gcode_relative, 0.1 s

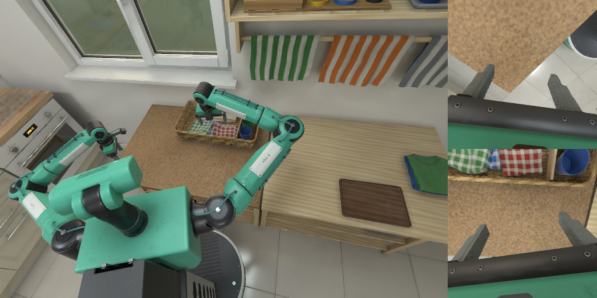R 547 -278 292, 14 -5 -99, -19 -98 2, 110. L 541 248 184, 1 0 -100, -99 -16 -1, 84. Base. Camera -180 -302 1038, 59 0 -80, -16 -98 -11

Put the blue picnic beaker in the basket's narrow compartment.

T1 G91 G1 X-2.0 Y6.1 Z3.5 A0.0 B-0.1 C-0.9 S110.0
